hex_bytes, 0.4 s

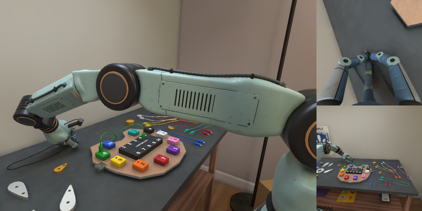R -350 368 698, 13 75 64, -15 66 -74, 10, tips 0 -13 147, 13 4 146, -12 4 146. Base. Camera 1143, 1 27 96, 100 -3 0

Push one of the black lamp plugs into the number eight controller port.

7FF7FF80E800800800F4C8008F874E6CF75B6FC92C74E6F1800800800
